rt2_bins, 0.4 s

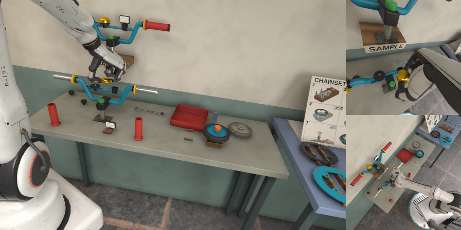R 547 282 997, -3 23 -97, 93 -35 -11, 28, tips 24 33 155, 23 99 156, 9 64 89, -15 60 79, -31 59 72. Base. Camera -29 -403 1377, 74 42 -52, 54 -83 10

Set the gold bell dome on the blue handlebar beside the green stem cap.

0 134 172 129 149 102 109 231 128 128 128 128 128 128 128 128 128 128 128 128 128 128 128 128 128 128
